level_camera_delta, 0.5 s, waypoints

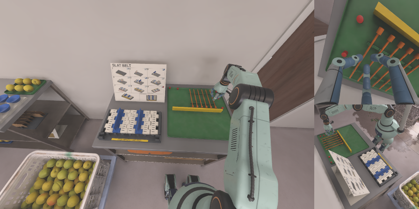R 467 641 563, 0 100 0, -100 0 5, 22, tips 0 -19 147, 17 9 146, -16 10 147. Base. Head 2 53. Camera 1498, 0 79 61, 100 0 0

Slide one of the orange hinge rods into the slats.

R501533500500500500501t500500500i500500501m500500500 B500500500
